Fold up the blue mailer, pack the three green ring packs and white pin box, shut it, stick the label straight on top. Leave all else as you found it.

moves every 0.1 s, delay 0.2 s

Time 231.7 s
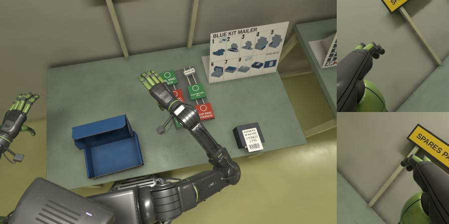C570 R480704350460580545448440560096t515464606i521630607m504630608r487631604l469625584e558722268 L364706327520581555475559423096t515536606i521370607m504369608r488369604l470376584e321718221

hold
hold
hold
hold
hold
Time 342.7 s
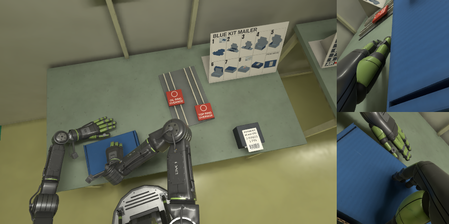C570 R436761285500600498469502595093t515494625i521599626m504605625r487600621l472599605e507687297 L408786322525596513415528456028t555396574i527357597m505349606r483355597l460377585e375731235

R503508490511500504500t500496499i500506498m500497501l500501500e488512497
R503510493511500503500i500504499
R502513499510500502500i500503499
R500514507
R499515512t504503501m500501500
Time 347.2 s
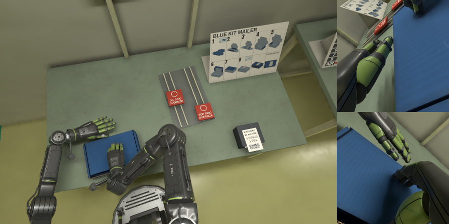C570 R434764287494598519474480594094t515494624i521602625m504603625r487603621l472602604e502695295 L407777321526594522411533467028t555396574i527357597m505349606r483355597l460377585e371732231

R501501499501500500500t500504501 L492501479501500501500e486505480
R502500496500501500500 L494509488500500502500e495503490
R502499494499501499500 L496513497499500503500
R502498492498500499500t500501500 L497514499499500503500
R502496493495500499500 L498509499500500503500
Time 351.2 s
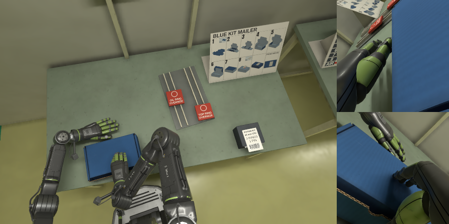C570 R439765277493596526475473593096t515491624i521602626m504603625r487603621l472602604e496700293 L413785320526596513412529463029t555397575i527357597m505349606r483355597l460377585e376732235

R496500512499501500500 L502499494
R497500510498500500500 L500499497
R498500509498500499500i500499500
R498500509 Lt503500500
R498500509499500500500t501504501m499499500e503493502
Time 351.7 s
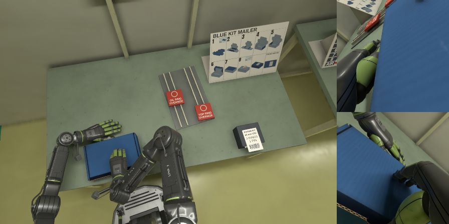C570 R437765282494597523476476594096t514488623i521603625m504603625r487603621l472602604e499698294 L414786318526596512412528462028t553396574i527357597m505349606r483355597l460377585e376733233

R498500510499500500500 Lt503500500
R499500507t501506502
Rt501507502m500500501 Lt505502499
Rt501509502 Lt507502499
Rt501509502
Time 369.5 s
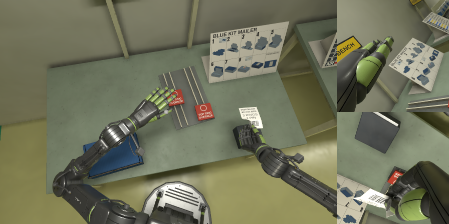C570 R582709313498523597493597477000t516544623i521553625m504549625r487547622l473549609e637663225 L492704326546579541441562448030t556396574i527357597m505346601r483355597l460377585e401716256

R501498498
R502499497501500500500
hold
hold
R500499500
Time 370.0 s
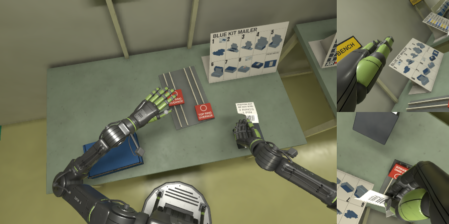C570 R581708314499523597492597477000t516544623i521553625m504549624r487547622l473549609e636663227 L492704326546579541441562448030t556396574i527357597m505346601r483355597l460377585e401716255

hold
B499502503
B496507512
B491514526
B486521539
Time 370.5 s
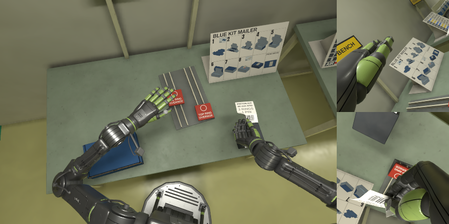C570 R579708315498523597493597477000t516544623i521553625m504549624r487547622l473549609e634663229 L490704325545579542442562447030t556396574i527357597m505346601r483355597l460377585e399716254

B481527551
B477533561
B475537568
B473539572
B472539575
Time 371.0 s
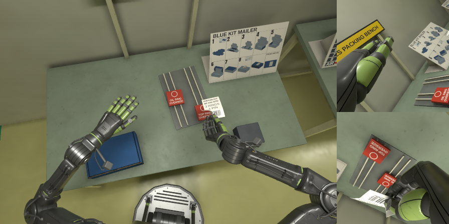C570 R535708320478523595498597476000t516544623i521553625m504549624r487547622l473549609e608663246 L447704312536579550454562436030t556396574i527357597m505346601r483355597l460377585e372716224

B472539574
B473538571
B476535565
B479530557
B483525547
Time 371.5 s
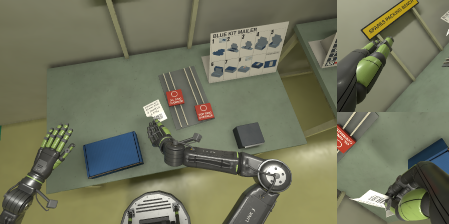C570 R478708312454523586504597477000t516544623i521553625m504549624r487547622l473549609e568663261 L394704281522578558472562427030t556396574i527357597m505346601r483355597l460377585e347716177

B488518534
B493511521
hold
hold
hold
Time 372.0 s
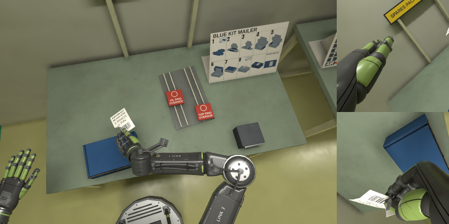C570 R456708305445523580507597477000t516544623i521553625m504549624r487547622l473549609e551663264 L376704264515578560481562424030t556396574i527357597m505346601r483355597l460377585e341717156

hold
hold
hold
hold
hold
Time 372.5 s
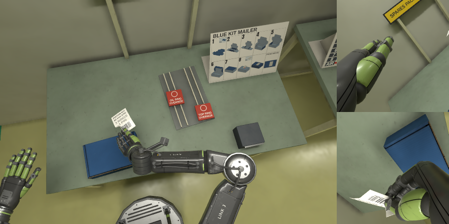C570 R456708306445523580507597477000t516544623i521553625m504549624r487547622l473549609e551663264 L377704265515579560481562424030t556396574i527357597m505346601r483355597l460377585e341716156

hold
Rt500515494i499486494
R499502497500501500500 L501503500500502500500
R490513488501504499500 L502521503497509502500
R480524480501506499500 L503539508495516504500
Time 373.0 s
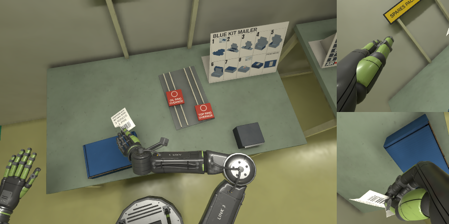C570 R456709305445523580507597477000t516544623i522553625m504549624r487547622l473549609e550663265 L377704265515579560480562424030t556396574i527357597m505346601r483355597l460377585e341716156

R476530476501508499500t500513495i498488495m500497499 L503547511495518504500e500502509
R476530476501508498500t499509497i498490496m500498499 L502548511495518504500e506513517
R477530476501508498500 L504548510494519504500
R478529477501508499500 L505546509494519504500
R479529476501508499500 L505546510495519504500
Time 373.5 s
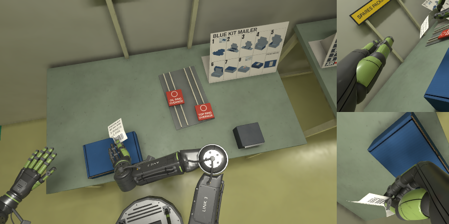C570 R444724295458522588507597478000t515544624i522553625m504548624r487547622l473549609e529670273 L378729270527586544452551429030t556396574i527357597m505346601r483355597l460377585e342719162

R479529476502508499500 L505547510495519504500
R477530476502508499500 L505547510495519504500
R479526479501507499500 L505542509495517504500
R489515487500504499500 L504524505497511503500
R498504495t500511496i498489495 L502506501
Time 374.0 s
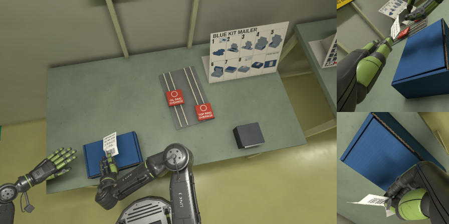C570 R433738284470521593506598480000t515544624i522553625m504549624r487547622l473549609e508680274 L381753275533591526428542445030t556396574i527357597m505346601r483355597l460377585e348726175

hold
hold
hold
hold
R501499501 L500499501
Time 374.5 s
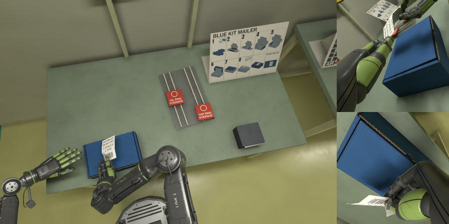C570 R432741282473521594506598480000t515544624i521553625m504549624r487547622l473549609e501684273 L381757275533592523424540449030t556396574i527357597m505346601r483355597l460377585e350727181

R501499501
hold
L501499499
hold
hold
R501503500499500505500 L505502504500501500500
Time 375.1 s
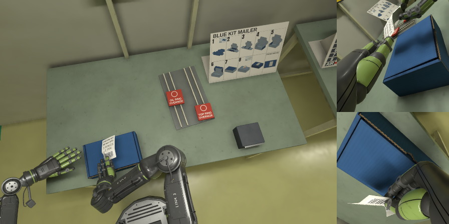C570 R432741282473521594506598480000t515544624i521553625m504549624r487547622l473549609e502684273 L381757276533592523424540449030t556396574i527357597m505346601r483355597l460377585e350727181

R502510501497500512500 L512508512500504500500
R503515501495500517500 L516512517500506500500
R503517502494500519500t501512495i499488495 L517512518500506501500
R502516501494499519500t502515494i499487494m500497499 L516512518500506501500
R502515500495499518500i499486494 L516513517500506500500
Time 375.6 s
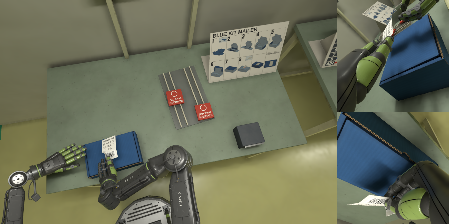C570 R432747283469520593484595474000t515544624i521553625m504549624r487547622l473549609e511691273 L386762282534592520421540454030t556396574i527357597m505346601r483355597l460377585e355729190

R502511499496499514500t502516493 L512509513501504500500
R501505499i499485493m501497498 L506503505
hold
R500499499 L500498498500500500500
hold
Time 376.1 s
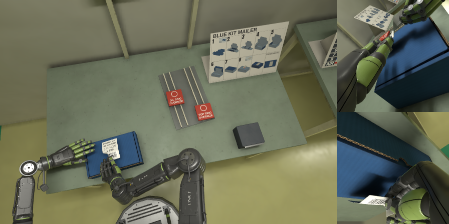C570 R432752284464519591466589468000t515544624i519553625m504548624r487547622l473549609e520697272 L391766288535592518418540459030t556396574i527357597m505346601r483355597l460377585e360729198

hold
hold
hold
L502498499
hold
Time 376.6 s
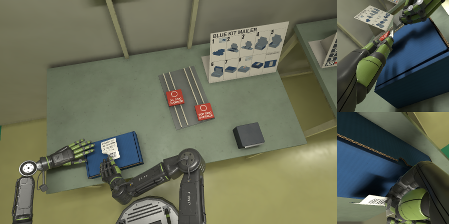C570 R432752284464519591467589468000t515544624i518553625m504548624r487547622l473549609e520697272 L391766287536592518418540459030t556396574i527357597m505346601r483355597l460377585e360729198

L502499499
hold
Ri501483493m500498500
R501499498500501500500 L502499500
R500501498500502500500 L507501501
R499502497499503500500 L512502502
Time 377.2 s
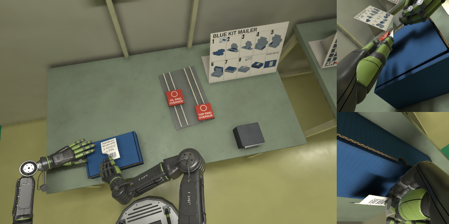C570 R432752284464519591467589468000t515544624i518553625m504547624r487547622l473549609e520697272 L391766287536592518418540459030t556396574i527357597m505346601r483355597l460377585e360729198

R499503498499503500500 L514504502
R499503498499503500500 L514504502
R499503497499502500500 L514504502
R500503497499501500500t501517493i503485493m500500499e495500500 L514503503
R501504498498501499500 L513504503
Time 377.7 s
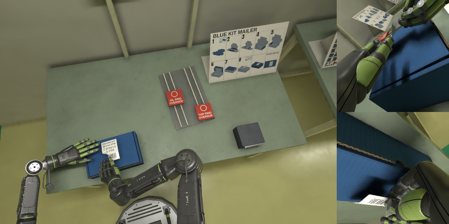C570 R431754283468520593465588469000t515544624i517553625m504547624r487547622l473549609e517699271 L397768289536592518418540459030t556396574i527357597m505346601r483355597l460377585e362731199

R501503499t499513495i500487494m500501500 L513504503
R501502498497500499500t499510496i497493497m500499500 L514504502
R501502498496500499500m500497499 L514504502
R501501498495500499500i499491497 L514503502
R501500498495500499500 L512505502
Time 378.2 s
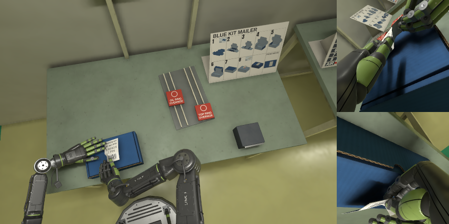C570 R431756282470525592466587465000t514544624i521552625m504550625r487547622l473549609e516699272 L404771291536592518418540459030t556396574i527357597m505346601r483355597l460377585e366733201

L506510500500500501500
R501499499499500500500 L501514498499500502500
L499516497499500503500
R501499499t502510496m500498499 L498515497499500503500
L499509497t499500500m499499499
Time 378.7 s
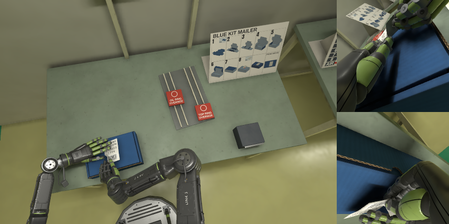C570 R431757282470531590467586460000t514544624i521551625m504549625r487547622l473549609e516698272 L408777291534593517417538459030t556396574i527356597m505346601r483355597l460377585e369734202

L500504498t500499500r500501501
Rt503512496i499490495m501498499 Lm499502502r500501502
Rt503510496i499491495 L500502499
Rt503512496i499490495 Li500503503m499503503r500502503
Rt503514495i498488495m500497498 Lm499505506
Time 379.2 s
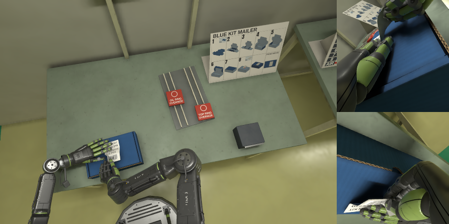C570 R431757282470531590467586460000t514544624i522552625m504549625r487547622l473549609e517698272 L407780291533593517417537459032t556396574i527354594m505343597r483353595l460377585e369735202

Rt502510496i499491496 Li500504504m499505506r500503503
R501497499t500503499i500497499m500499500 Lm499505506
R501496499t500498500i500501500m500502500r500501500l500501500 Li500503504m499506506
R501495499t500496500i500503500m500504500r500504500l500504500 Li500503504m499506507
R501495496t500494500i500506500m500507500r500507500l499506500 Li500504504m499506506r499503503
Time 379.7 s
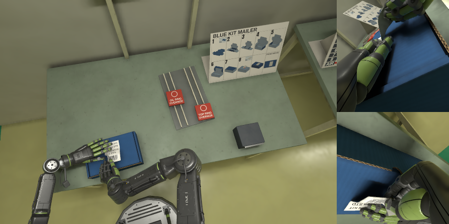C570 R431757282470531590467586460000t515544624i522553625m504550626r487547622l473549609e517698272 L407780291534593517417538459030t556396574i527356595m505345599r482354596l460377585e369735202

R504495487t500486500i500513500m500513500r500516501l499516501
R506494477t500489500i500513499m501512500r500512500 Li499503504m499506507
R507494471i499508498 Lm498505506r499502503
R508494470i498503498m500502500r500504499l501504500 L499502499498499502500m497505506r499503503
R508493470t500499501i498499499r500503500 L501498500499499501500m496506507r500499499
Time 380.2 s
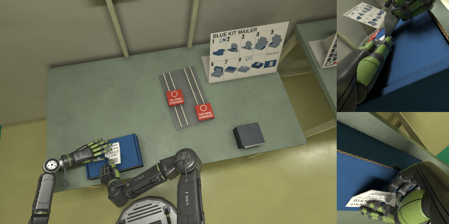C570 R433754276470530591467586461021t515531624i522570626m504564625r487562622l472565610e517698272 L408779291534592518417538460030t556396574i528356596m506346601r482356598l460377585e369735202

R509491470i498498499 L502493500499499500500i498503503r501498498
R509490471i499497500 L502490500499499499500i498502502
R508491475i500497500 L502490500500499499500i499500500
R505494485i500497501 L502492500i501498498m500499498
Li501498497m502496495
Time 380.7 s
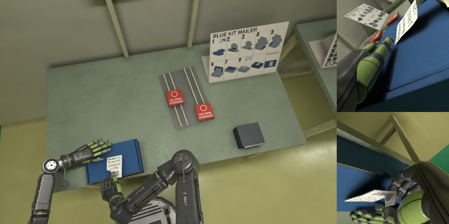C570 R437750261470531590467586460023t515529625i520570624m504565625r487565622l473567610e514701271 L408777291536592517418540460026t556396574i525359600m502351607r482355598l460377585e369735202

Ri500498501
Rm501500500 Lm501497497
Ri501498500
hold
R500500498
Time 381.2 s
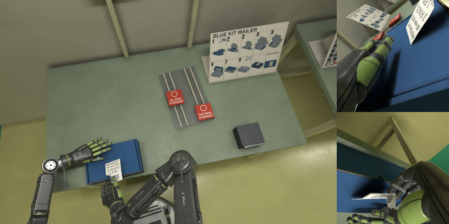C570 R438749259470531590467586460022t515529625i520567626m504565625r487565622l473567610e513701271 L409776291536592518418540459029t556396574i526357597m504347602r483355598l460377585e369735202

hold
hold
Ri500501500m499500500
hold
L501499499
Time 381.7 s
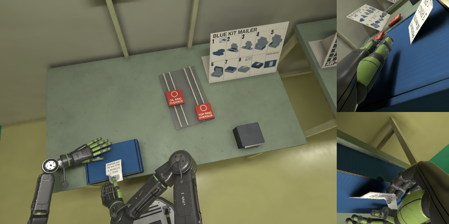C570 R438750259470530590467586460021t515529625i521566625m505565625r487565622l473567610e513701271 L408776291536592518418540459029t556396574i526357597m504347602r483355598l460377585e369735202

hold
Rt500503500m500499500r500499500l500498500
Rt500506500m500495500r500495500l500494500
Rt500506500
Rt500506500m500494500r500495500l500494500
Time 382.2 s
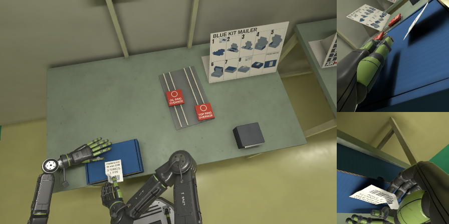C570 R438750259470531590467586460020t515530625i521566625m504564625r487565622l473566610e513701271 L409776291536592518418540459029t556396574i526357597m504347602r483355598l460377585e369735202

Rt500506500m500495500r500495500l500494500
Rt500506500m500494500r500495500l500494500
Rt500506500m500494500r500495500l500494499
Rm500494500r500494500
Rt501505498i500498499m500500499r500499500l500502500
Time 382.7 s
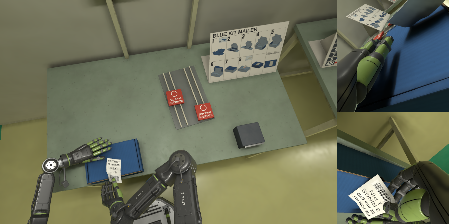C570 R438750259470531590467586460006t515540625i521566625m504555626r487556622l472556610e513701271 L409776291536592518418540459029t556396574i526357597m504347602r483355598l460377585e369735202

Rt501508496i500495499m501500498r500501500
Ri500496499m501501499
Rt500503499
Rt499500500
hold
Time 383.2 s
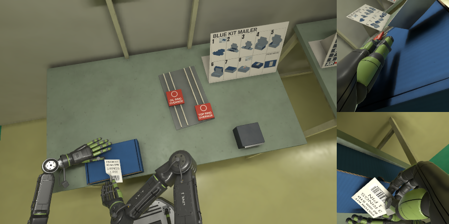C570 R438750259470531590467586460000t516548622i521563624m504553625r487555622l472557609e513701271 L409776291536592518418540459029t556396574i526357597m504347602r483355598l460377585e369735202

R499499499502501500500e495498501 L494494494499501501500
R497498499505502501500 L484487486499502503500e482492491
R496498499507502502500 L477481480498502505500
R496499498507502502500 L475480478498502505500
R496499499507503502500 L476481478498503505500
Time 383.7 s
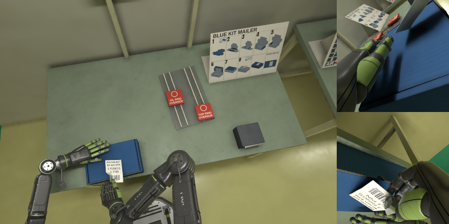C570 R437749259472526592466587465000t516548622i521562624m504553625r487555622l472557609e509702270 L404772287533593516416537460029t556396574i526357597m504347602r483355598l460377585e362732198

R496498499507503502500 L477482479497503505500
R498498500506502502500 L484486485498502504500
L493493493
R501499499
hold
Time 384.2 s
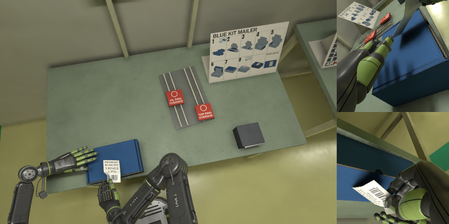C570 R434748259475514596462590477000t516547622i521562624m504553625r487555622l472557609e504705269 L392764277526596512412528463029t556396574i526357597m504347602r483355598l460377585e354728192

hold
R500500501501498496500
R499501505502496489500 L502498499
R498501509503495484500 L502498498
R498500510504495483500
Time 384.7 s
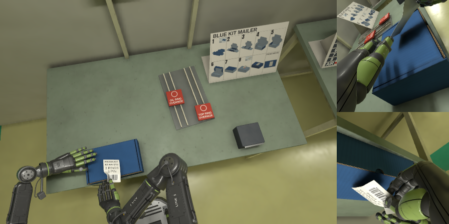C570 R434749259474514595466591477000t516547622i521562624m504553625r487555622l472557609e502703269 L392764277526596512412528463029t556396574i526357597m504347602r483355598l460377585e354728192

R498501510504494483500t500502499
R499501510503494483500t499501500 L502499499
R498501512503496486500 L502499498
R497501514502497491500t500502499 L502499498
R497502515501498495500t499500500 L502499498
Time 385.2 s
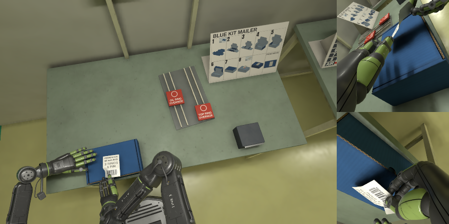C570 R433750264469517594496598481000t516548622i521562624m504554625r487555622l472557609e498697270 L392764277526596512412528463029t556396574i526357597m504347602r483355598l460377585e354728192

R498502516
R499501512
hold
hold
hold
